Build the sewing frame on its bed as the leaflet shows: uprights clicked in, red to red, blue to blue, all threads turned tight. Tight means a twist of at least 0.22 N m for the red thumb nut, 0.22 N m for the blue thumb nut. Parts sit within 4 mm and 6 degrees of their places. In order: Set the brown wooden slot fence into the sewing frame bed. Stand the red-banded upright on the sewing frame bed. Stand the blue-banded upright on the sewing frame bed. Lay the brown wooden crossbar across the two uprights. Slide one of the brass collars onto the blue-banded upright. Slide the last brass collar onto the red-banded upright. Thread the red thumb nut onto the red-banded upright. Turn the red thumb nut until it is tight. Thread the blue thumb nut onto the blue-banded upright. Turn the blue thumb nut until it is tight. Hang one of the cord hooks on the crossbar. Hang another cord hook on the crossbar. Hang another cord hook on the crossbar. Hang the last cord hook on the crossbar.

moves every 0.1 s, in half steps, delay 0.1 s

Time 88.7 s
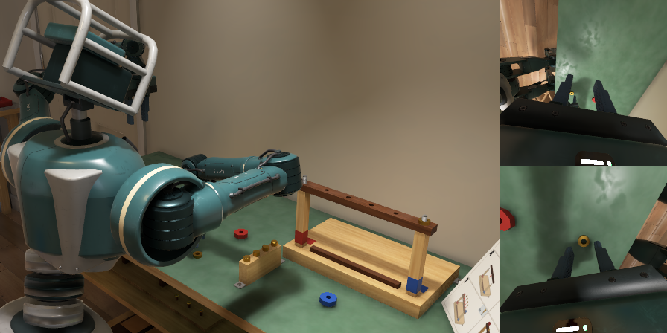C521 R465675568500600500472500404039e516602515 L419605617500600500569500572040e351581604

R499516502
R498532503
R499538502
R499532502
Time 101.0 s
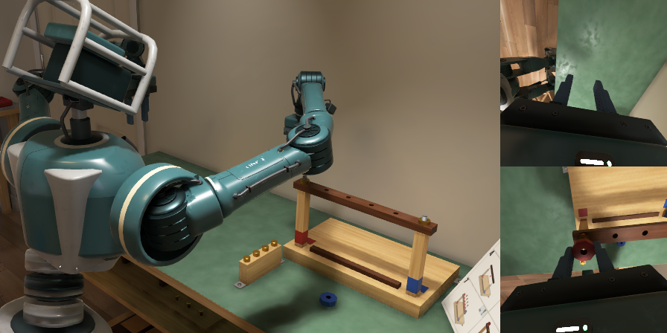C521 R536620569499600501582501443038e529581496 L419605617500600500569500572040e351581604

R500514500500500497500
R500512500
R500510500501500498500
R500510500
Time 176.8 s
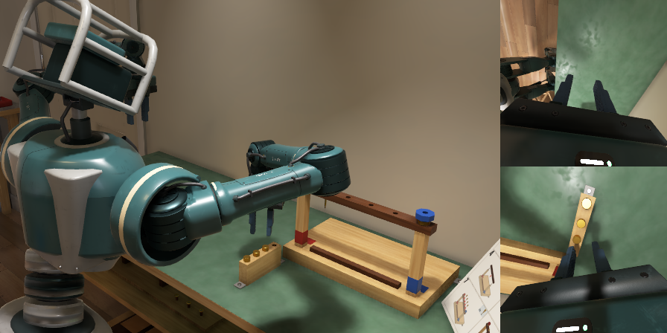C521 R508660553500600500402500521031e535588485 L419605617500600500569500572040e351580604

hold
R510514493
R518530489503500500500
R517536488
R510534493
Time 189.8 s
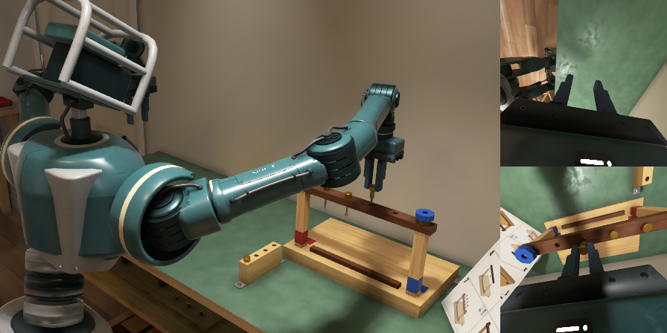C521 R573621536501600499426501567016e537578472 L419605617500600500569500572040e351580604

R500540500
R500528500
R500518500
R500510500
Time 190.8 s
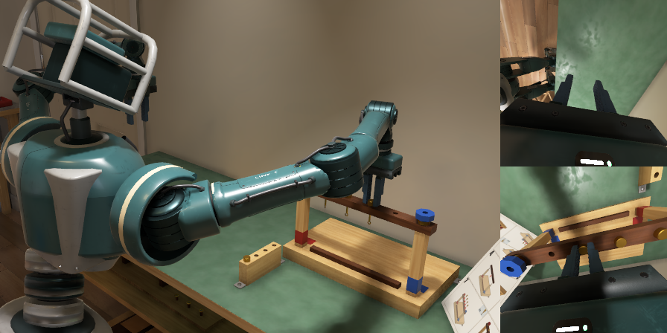C521 R573630536501600500426501567016e538582470 L418605617500600500569500572040e351580604

hold
hold
hold
hold
R496490499
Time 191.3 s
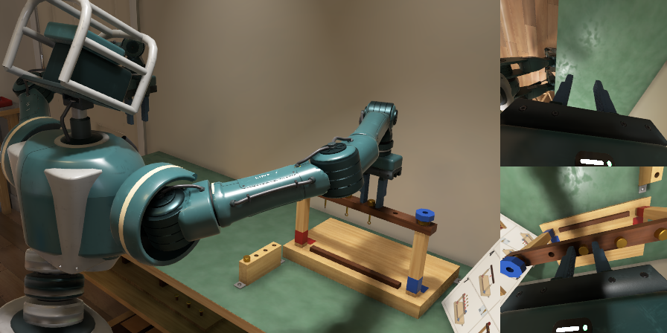C521 R573630536501600500426501567031e538582470 L419605617500600500569500572040e351580604

R486472499
R456466499
R414482501
R383496500
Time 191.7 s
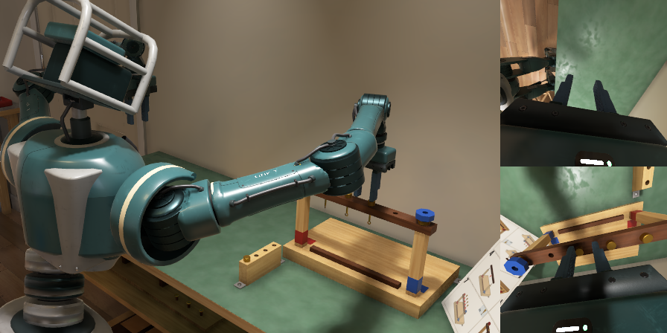C521 R566625536501600500426501567031e538580468 L419605617500600500569500572040e351580604

R370502500e498484473
R370506500
R367514501
R373530500
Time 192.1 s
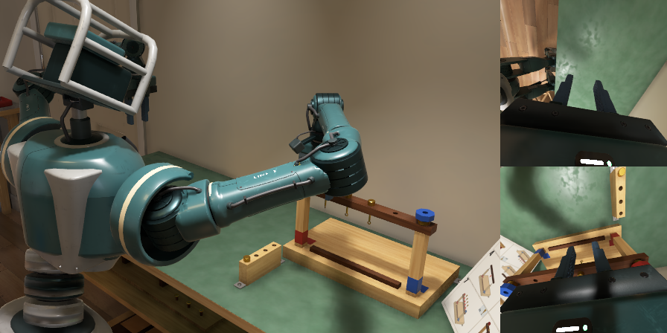C521 R539626537502600500426501567031e537577462 L418605617500600500569500572040e351580604

R383552500499500502500
R393574500
R404590501
R414596501e500518540
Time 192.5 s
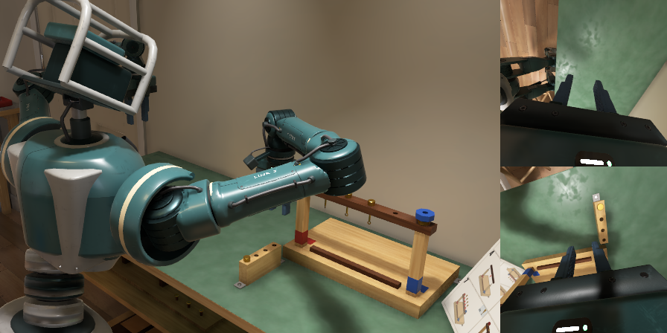C521 R513640537501600500426501567031e538579467 L419605617500600500569500572040e351580604

R420596500e498524549
R437582500e500524540
R464564501e500528530
R486540499e500516513
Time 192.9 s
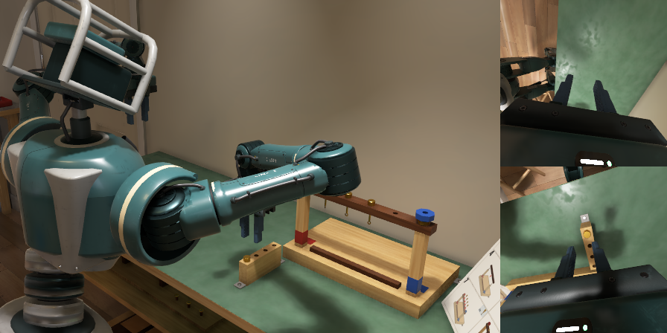C521 R500656537501600499426501567031e537583474 L419605617500600500569500572040e351580604

R496516499e502506501
hold
hold
R502500501
R499510502
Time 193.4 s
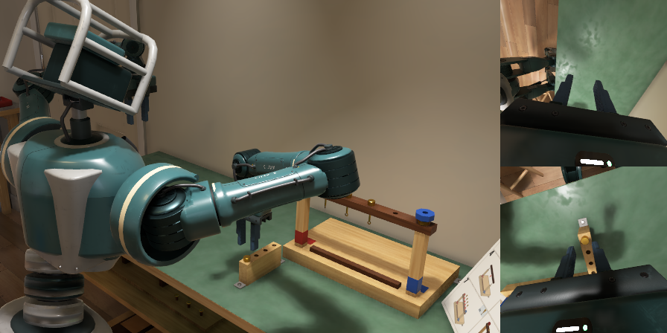C521 R499660537501600500426501567031e538585476 L419605617500600500569500572040e351580604

R496526502
R496534502
R499534502502500501500
R500532500
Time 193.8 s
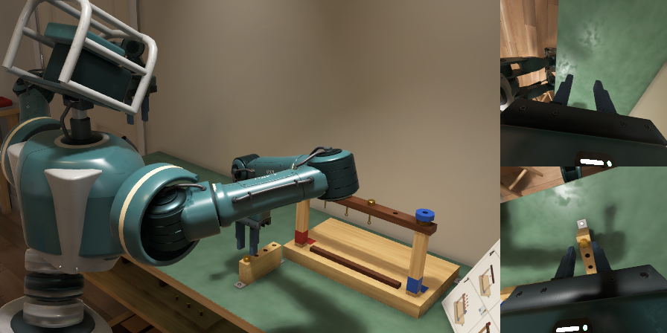C521 R499664537500600500426501567031e538587478 L419605617500600500569500572040e351581604

R500528500
R499518502
R500508500
hold
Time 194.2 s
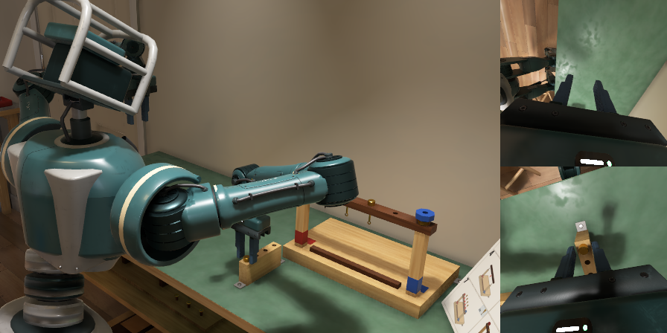C521 R499670538500600500426500567031e538590478 L419605617500600500569500572040e351581604

hold
hold
R500500500500500500469
hold
hold
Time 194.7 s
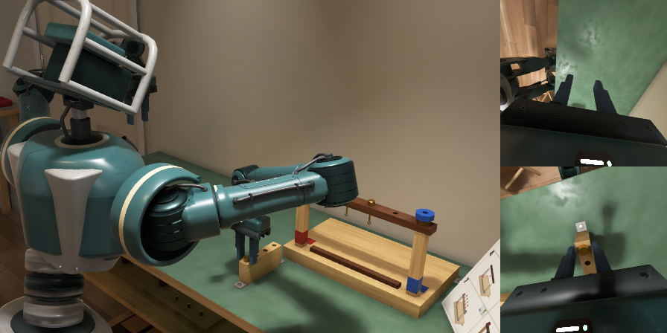C521 R499670537500600500426500567026e538590478 L419605617500600500569500572040e351581604

hold
hold
hold
R500488500
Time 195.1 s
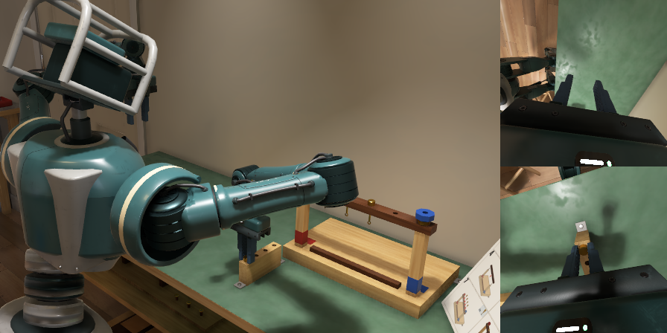C521 R499670537500600500426500567016e538590478 L419605617500600500569500572040e351581604

R500464500
R507434500500502500500
R518410499500504500500
R542402494498508499500
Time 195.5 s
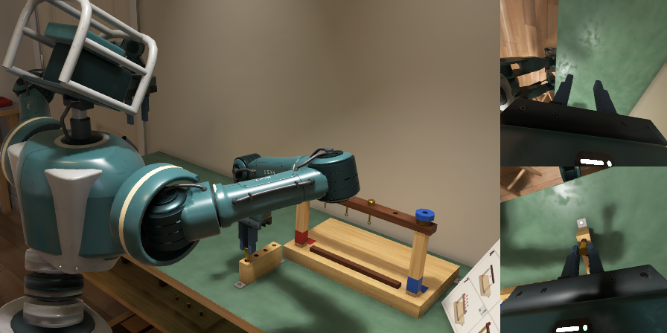C521 R500658538499600501426499568016e538585474 L418605617500600500569500572040e351581604

R577410488498512496500e501462446
R595420486500516500500e501472438
R600424487499518502500
R600424487500518500500
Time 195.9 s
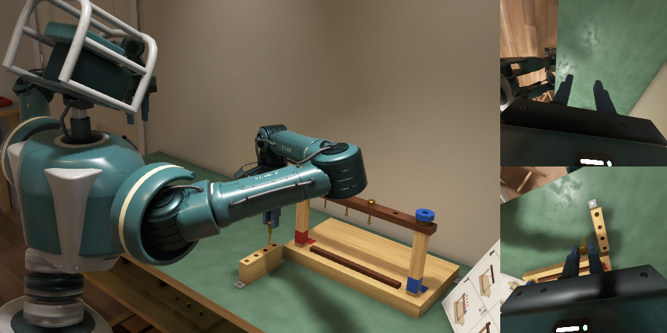C521 R516642535500600500433500574016e538580465 L419605617500600500569500572040e351580604

R600424487500518500500
R601424486500518500500
R602422487498518499500
R601426488500518497500
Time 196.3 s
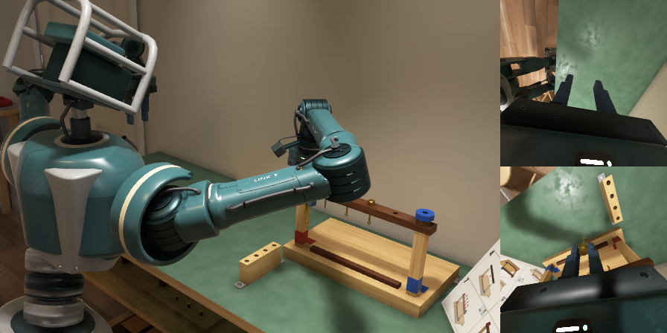C521 R537626532499600500443499582016e538577457 L419605617500600500569500572040e351580604

R602430487500520497500
R608440486500520500500
R615456486500520500500e492484527
R620474487500520497500
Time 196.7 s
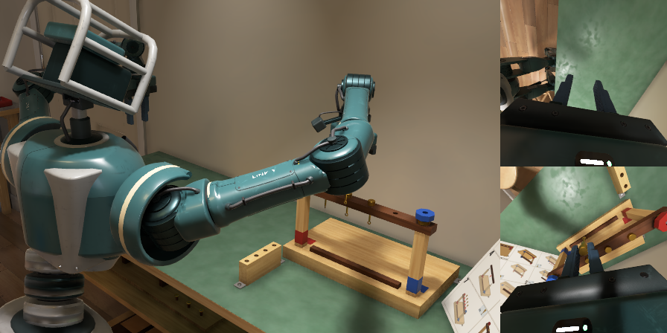C521 R559612529499600500456499590016e537574459 L419605617500600500569500572040e351580604

R618488486500520497500
R598502489500518500500
R565514494502512501500
R533520500
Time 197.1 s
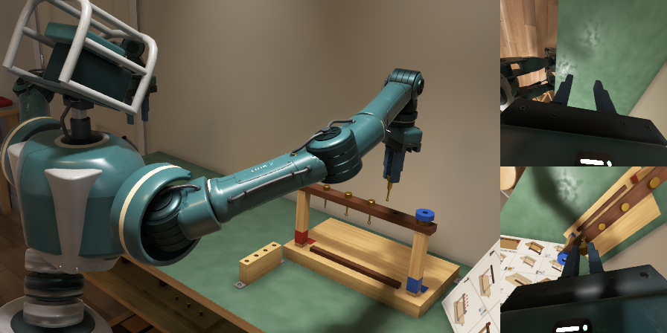C521 R581610525498600501468499595016e536574468 L419605617500600500569500572040e351580604

R513520500498502496500
R503514500
R500506500500500497500
hold
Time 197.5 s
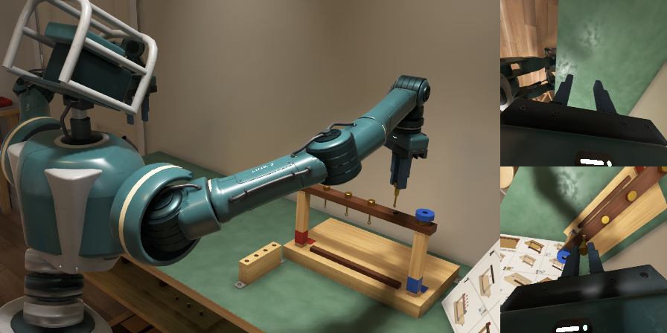C521 R584613525500600500470500595016e536575470 L419605617500600500569500572040e351580604

hold
R503506502
R505512504501500498500
R505514504500500497500
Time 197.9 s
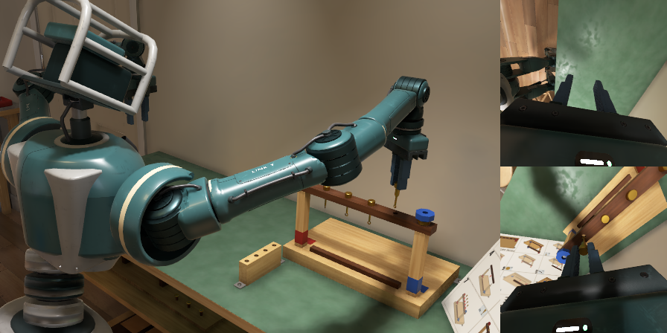C521 R584614525500600500469500595016e536576470 L419605617500600500569500572040e351580604

R503512500498500496500
R500512500498500496500
R500514500
R501516498
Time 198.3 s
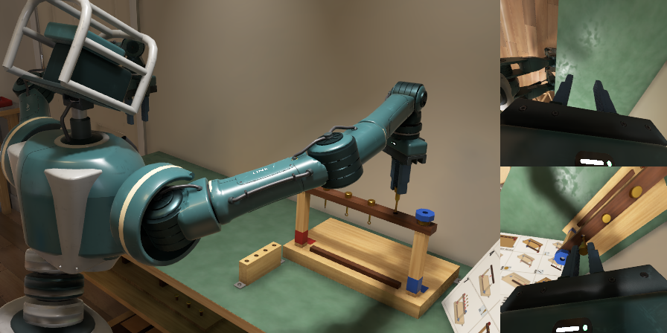C521 R585617526503600500469501595016e537577469 L419605617500600500569500572040e351580604

R501520498
R500530500
R500538500
R500540500
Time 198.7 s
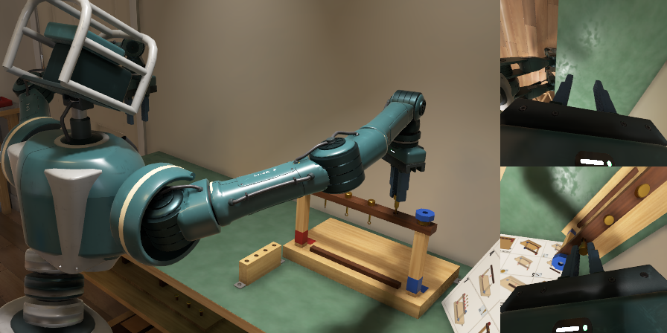C521 R585622526503600499470501595016e537578468 L419605617500600500569500572040e351580604

R500538500
R500530500
R500520500
hold
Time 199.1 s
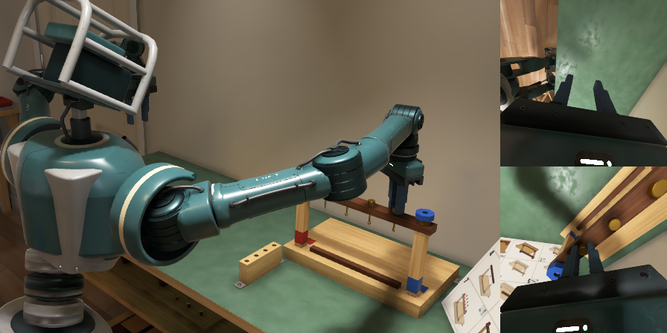C521 R585629526503600499469501595016e538582466 L419605617500600500569500572040e351580604

R500504500
hold
hold
R500502500500500500540
R500502500500500500540
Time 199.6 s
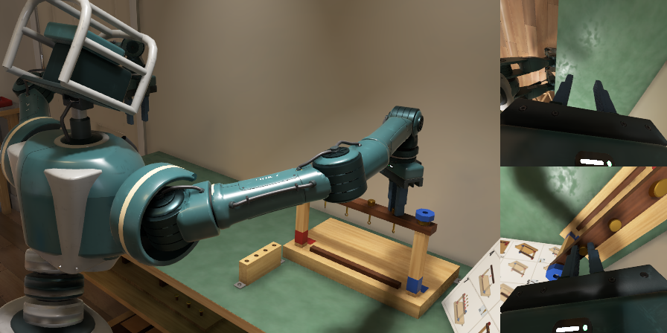C521 R585630526503600500469501595017e539582466 L418605617500600500569500572040e351580604

R500500500500500500540
R499500502500500500539
hold
hold
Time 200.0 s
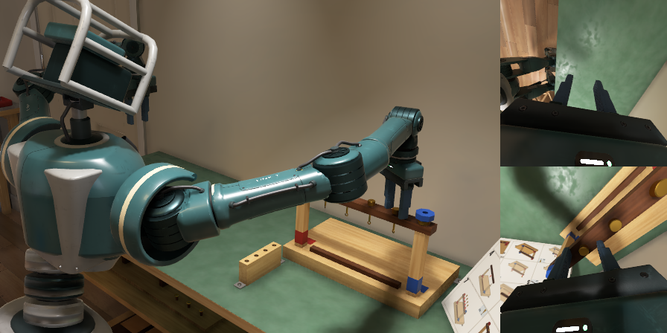C521 R585630526503600500470501595053e539582466 L419605617500600500569500572040e351580604

hold
hold
R500488500
R500468500
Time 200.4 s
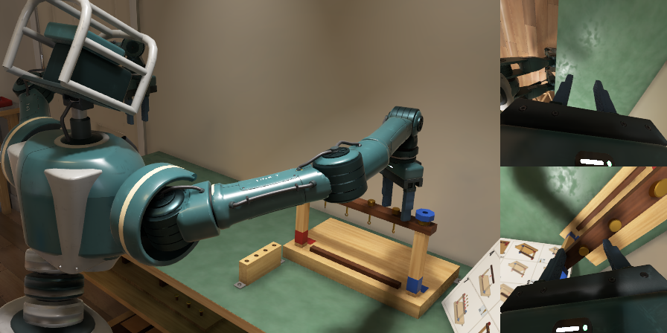C521 R585629526503600499470501595070e539582466 L419605617500600500569500572040e351580604

R491442496
R475420486
R458410476
R448414469e488460459
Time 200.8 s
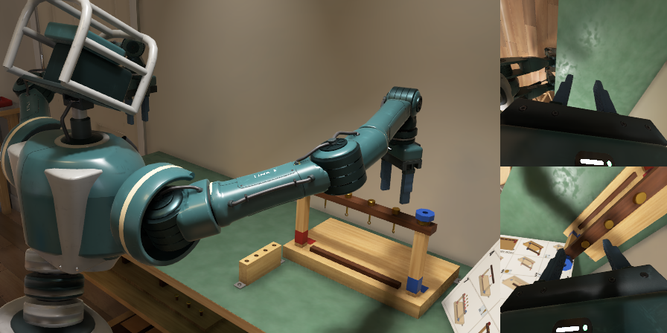C521 R581616524503600500470501595070e537578465 L419605617500600500569500572040e351580604

R452430471
R464452478
R477472488
hold
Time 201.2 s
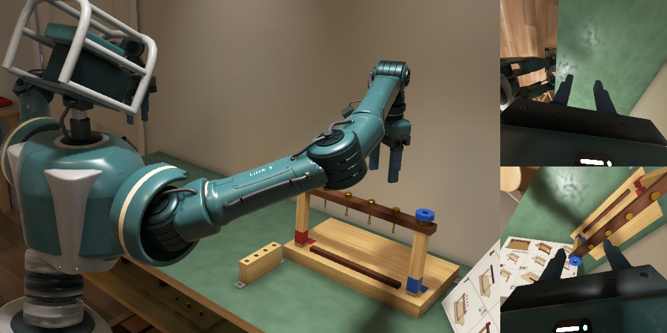C521 R572603519503600500470501595070e535571457 L418605617500600500569500572040e351581604

hold
hold
hold
hold
hold
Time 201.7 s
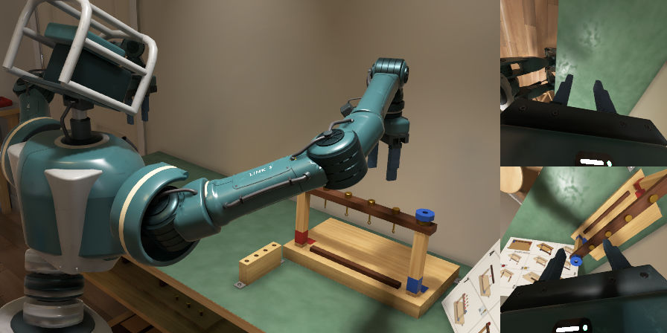C521 R572602518503600500470501595070e535571456 L419605617500600500569500572040e351581604

R500500503
hold
hold
hold
hold
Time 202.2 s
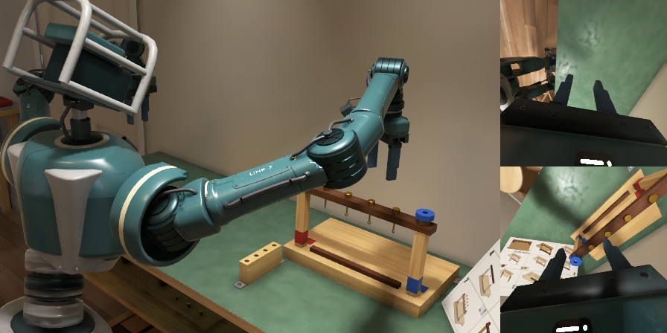C521 R572602519503600500470501595070e535571457 L419605617500600500569500572040e351581604

hold
hold
hold
hold
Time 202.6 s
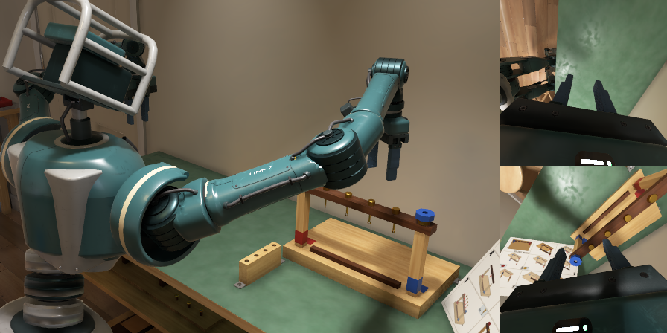C521 R572602519503600500470501595070e535571457 L419605617500600500569500572040e351581604

hold
hold
hold
hold
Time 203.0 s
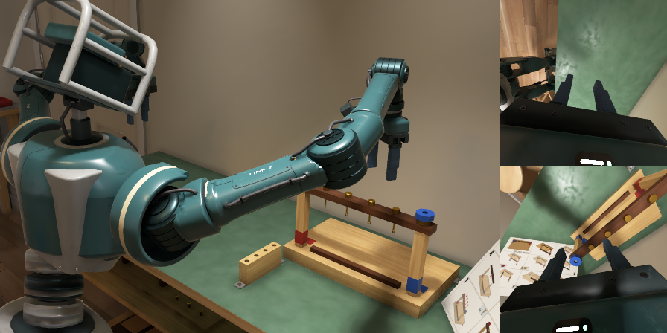C521 R572602519503600500470501595070e535571457 L419605617500600500569500572040e351581604

done
